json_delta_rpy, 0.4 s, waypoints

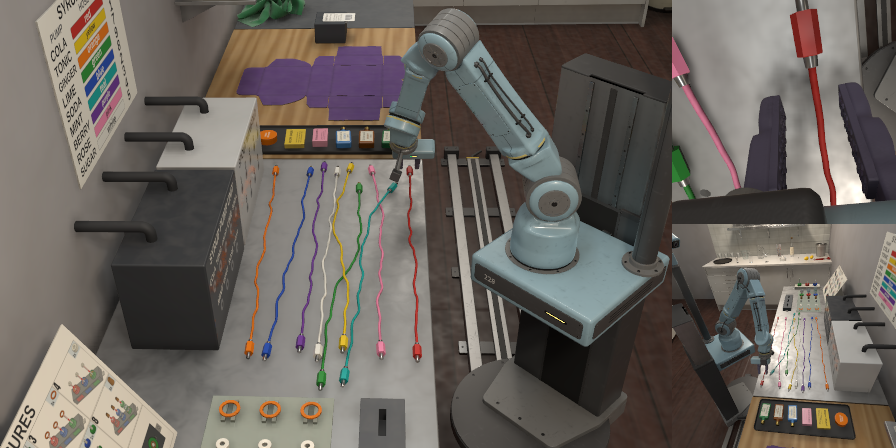R 81 -427 55, -30 -30 -91, -71 71 0, 30. Base. Camera 1356 788 1128, -53 -62 -58, -74 67 -3

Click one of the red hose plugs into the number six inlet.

{"arm": {"position": {"x": -20.8, "y": -10.9, "z": -21.9}, "grip": 0.32}, "base": {"forward": -0.1, "left": -0.1, "turn_left": 0.0}}
